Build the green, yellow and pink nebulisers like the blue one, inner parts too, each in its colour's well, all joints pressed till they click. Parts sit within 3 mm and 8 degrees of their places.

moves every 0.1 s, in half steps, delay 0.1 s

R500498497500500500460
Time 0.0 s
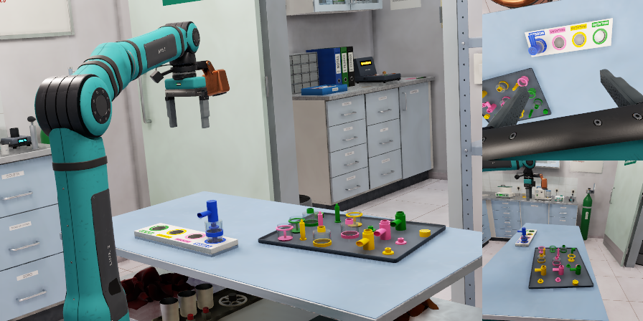C509 R462549698500600500423500564110

R506502498500500500460
R514508498500500500460
R534522497500500500476
R557540499500502500500
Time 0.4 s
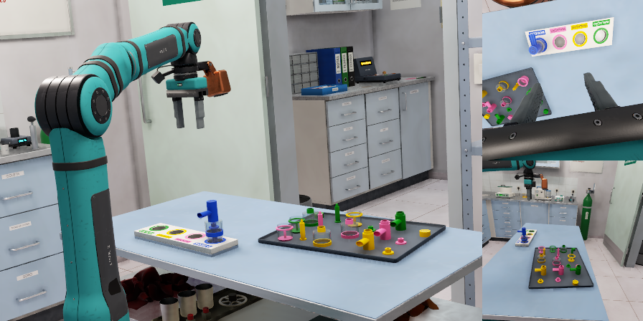C509 R463550698500600500423500564058

R580556498
R597568500500504500500
R607576499500504500500
R612578499502506499500
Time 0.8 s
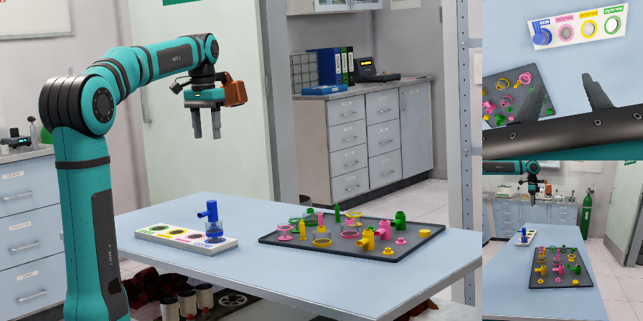C509 R476559699499600500424500565059

R615580498
R616582499502506499500
R615582499
R613584500499504499500
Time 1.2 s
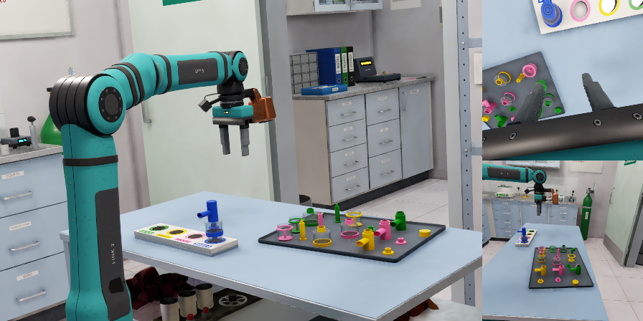C509 R494572699499600500426499568059

R612586500499504499500
R610586498499504499500
R606590499501504499500
R600596498501504499500
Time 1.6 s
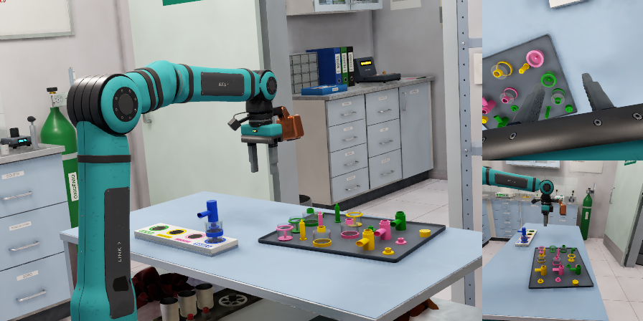C509 R512586699499600500428500569059

R591596499501504499500
R576596498
R555582499
R533564499
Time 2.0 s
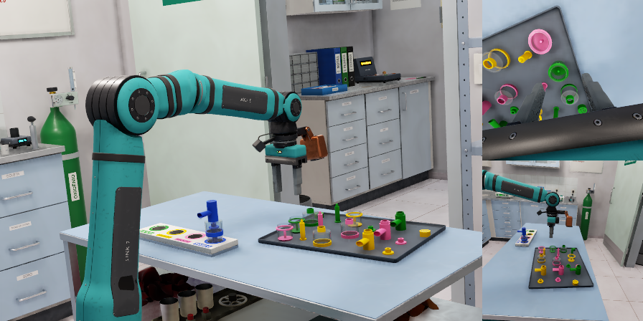C509 R526602699499600500429499571059

R516540499
hold
R501508499
hold
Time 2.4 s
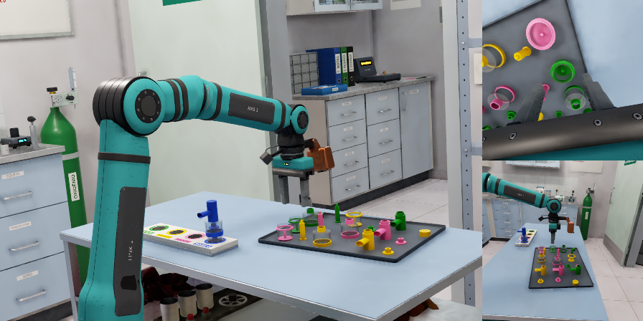C509 R529609699500600500429500571059

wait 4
R499496499
R497496497
hold
hold
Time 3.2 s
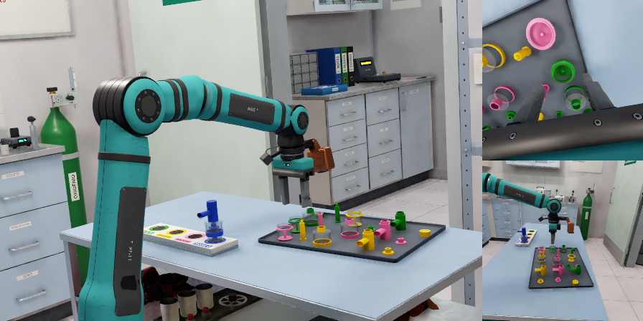C509 R529609699500600500429500571059

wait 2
R500508500
R500518500
R500536500
R500546500
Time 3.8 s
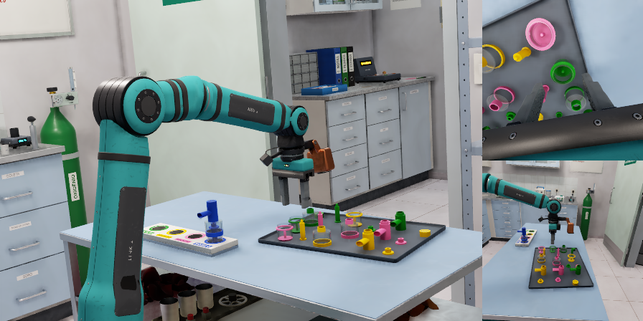C509 R529610699500600500429500571059

R499544499
R499534499
R499520499
hold
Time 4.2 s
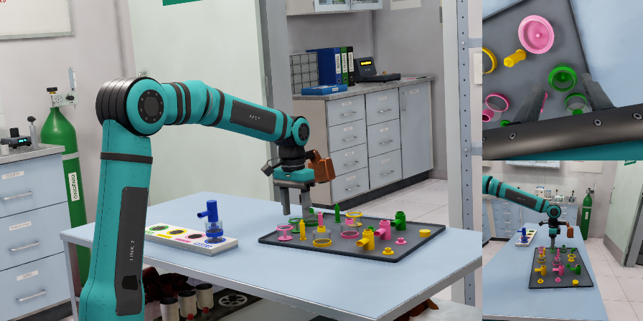C509 R529617699500600500429500571059

R499502499
hold
hold
hold
R499498499500500500475
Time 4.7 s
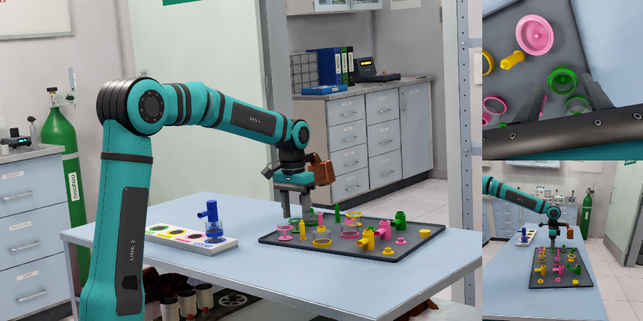C509 R529618699500600500429500571059

hold
hold
hold
hold
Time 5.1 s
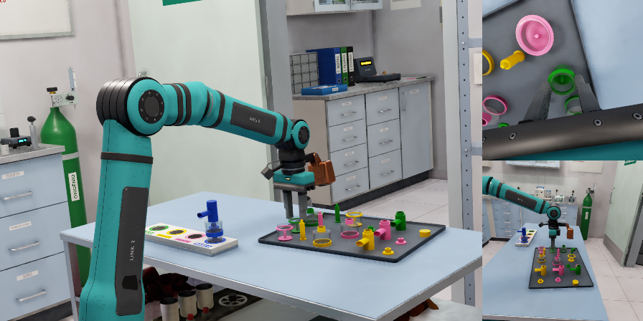C509 R529618699500600500429500571038

hold
R499486499
R496474499
R479464504
R455462508
R421466517
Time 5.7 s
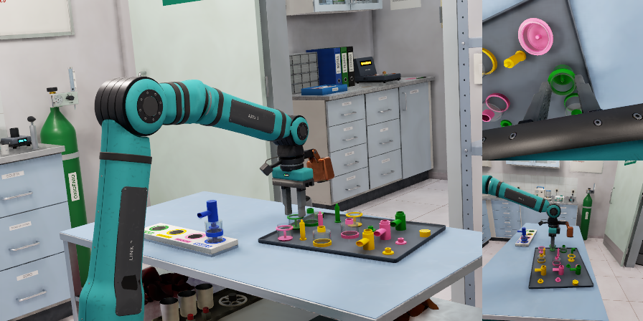C509 R528615700500600500429500571038

R391472521
R371480527
R360486530
R357492530
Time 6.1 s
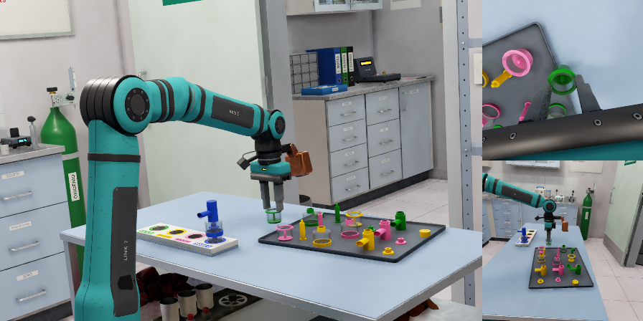C509 R511611703500600500429500571038

R354492530
R353496528
R353496528
R354496530
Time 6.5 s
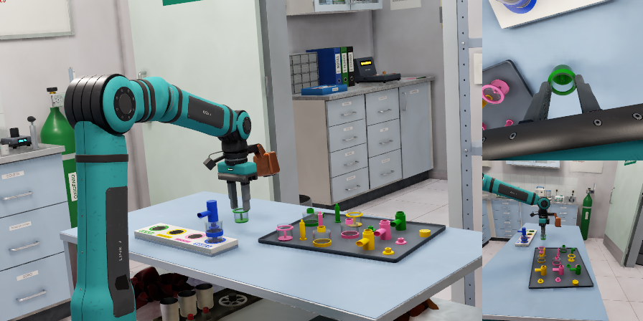C509 R488610708501600500429500571038

R354498530
R354498530
R353498528
R353498528
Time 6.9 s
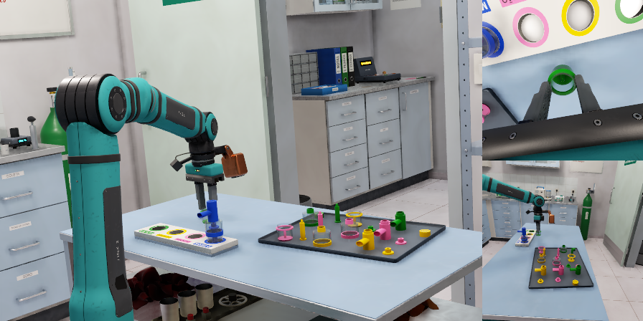C509 R465610713501600500429500571038

R354498530
R363498527
R376498525
R402498518
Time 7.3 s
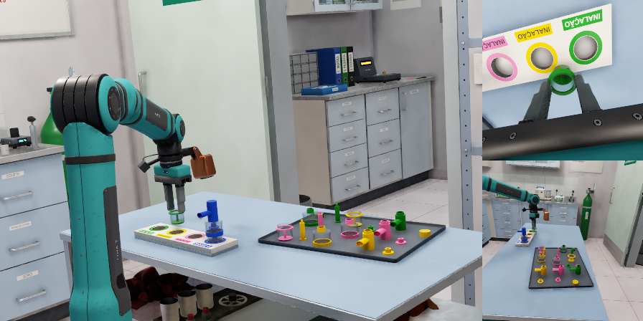C509 R443610718501600500429500571038

R429498514
R459498507
hold
hold
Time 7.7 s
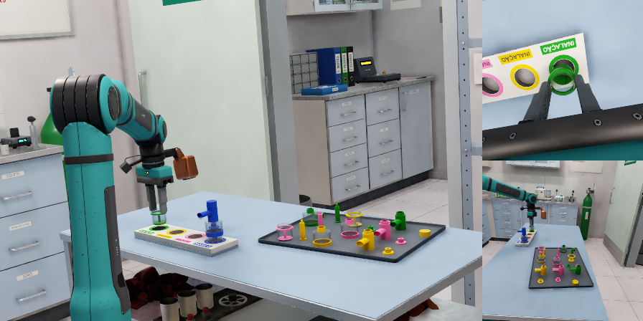C509 R432610720500600500429500571038

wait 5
R503496497
hold
hold
hold
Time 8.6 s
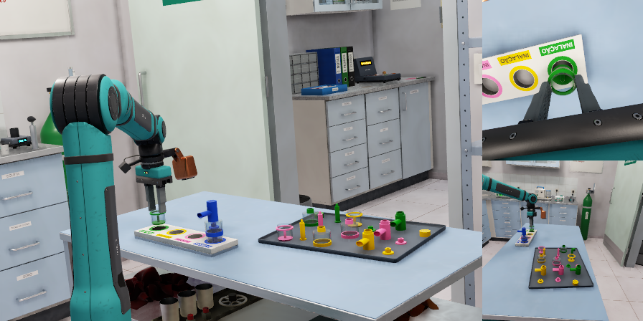C509 R432610721500600500429500571038

R500498497
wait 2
R499506496
R499514496500498500500
R499526496500488500500
R500530497500474500500
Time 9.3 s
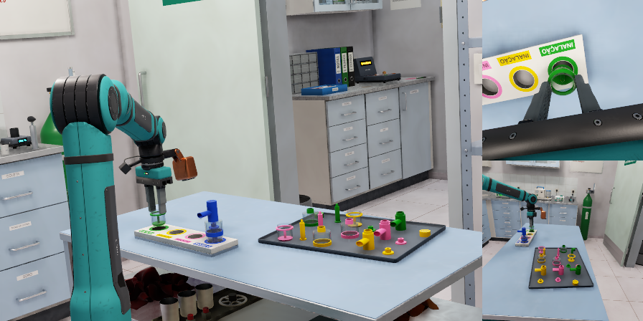C509 R431611720500600500429500570038

R500530497500464500500
R499526499500460500500
R500516497500470500500
R500508497
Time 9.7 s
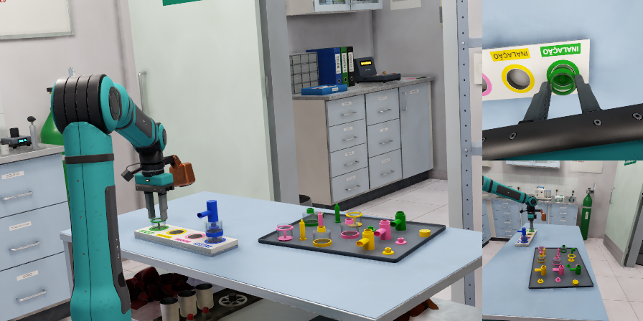C509 R431616720500600500419500558038

hold
hold
hold
hold
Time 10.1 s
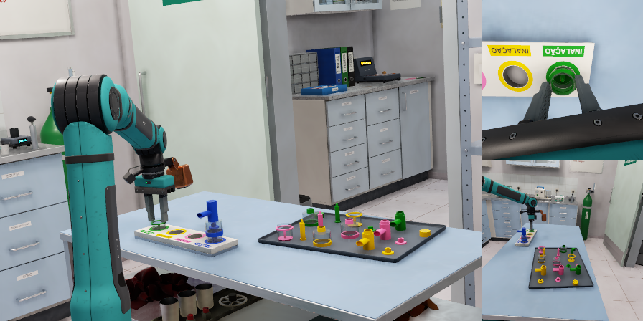C509 R431618720500600500415500552038

R499500498500500500513
hold
hold
hold
R501496497
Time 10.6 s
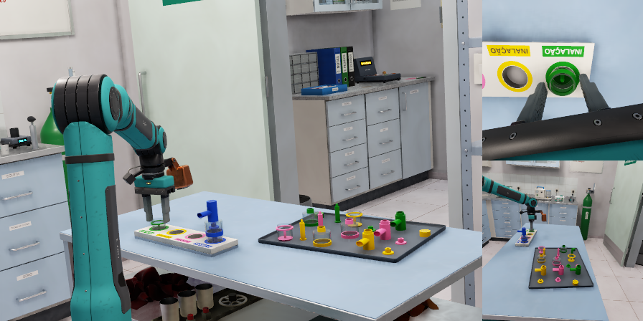C509 R431618720500600500415500552051

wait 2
R501484497
R505468497
R526448493
R553436491
R591438487500504500500
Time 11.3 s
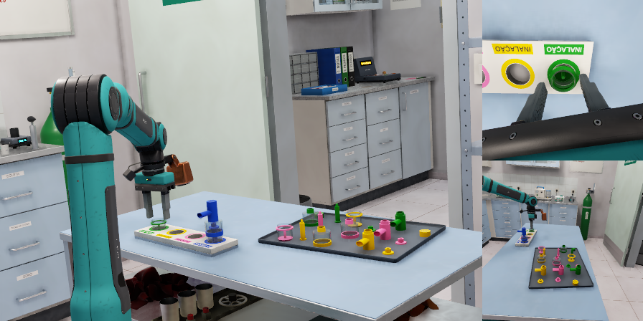C509 R432614720500600500414500552051

R618450482500506500508
R637466479500508500500
R644478478500508500500
R650488478500508500500
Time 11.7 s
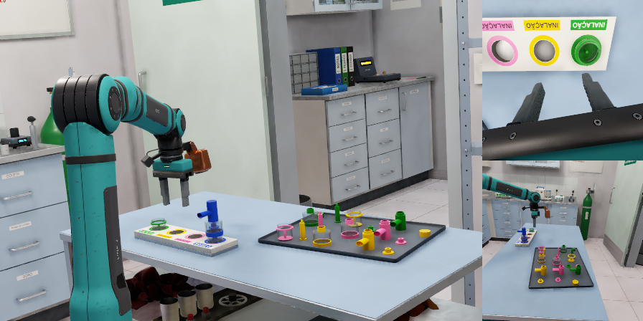C509 R448606718500600500416500554059

R650496478502508499500
R651500478501508497500
R651504476501508497500
R651506479499508498500
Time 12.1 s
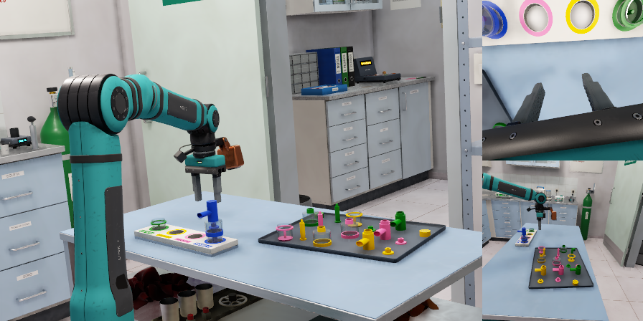C509 R472605715499600500418499558059

R652506479499508498500
R652506480499508498500
R652506478500508497500
R651506477500508497500
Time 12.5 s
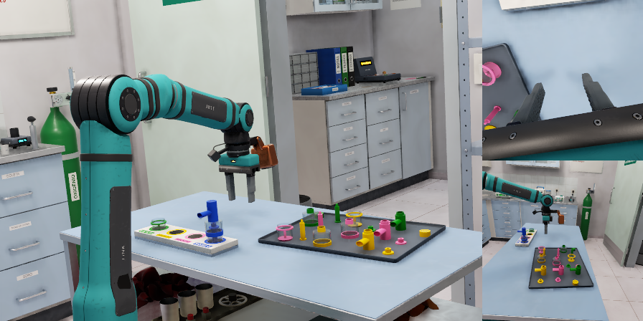C509 R495606712499600500421500561059

R651506478502508499500
R650506479500508500500
R651506479500510500500
R651506480499510498500
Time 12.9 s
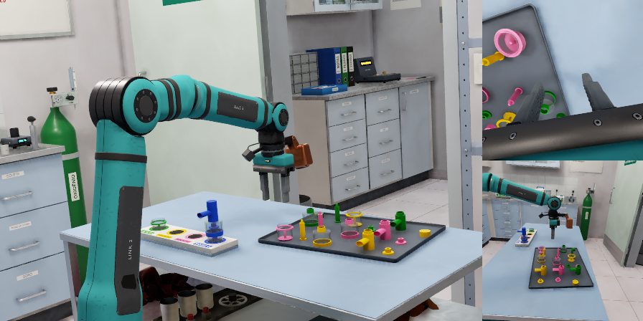C509 R519607709499600500424499565059

R650506478499508498500
R650506478499508499500
R648508478500508497500
R641506481
